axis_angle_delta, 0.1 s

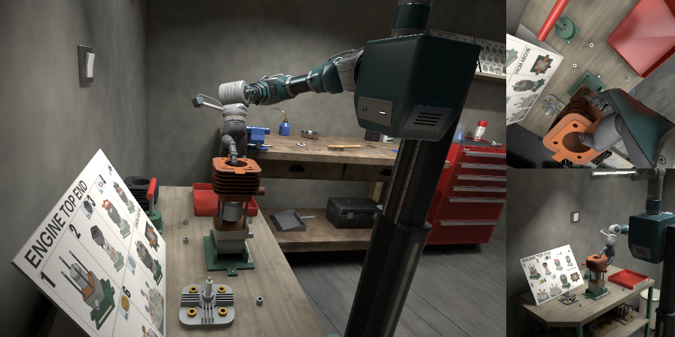R 435 -50 1030, -4 90 -44, 1 -44 -90, 51, tips 16 21 124, 21 87 125, 4 87 125, -13 88 122, -27 76 109. Base. Camera 574 645 1265, -26 -92 -30, -97 23 12

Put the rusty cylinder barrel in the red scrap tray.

position: 0.1 0.1 2.5; rotation: 1.00 0.00 -0.06 1.6; gripper: 3.6; thumb: 0.2 2.9 -0.9; index: 0.0 -2.6 -0.3; middle: 0.0 -1.8 -0.2; ring: 0.0 -0.5 0.0; little: 0.0 0.0 0.0
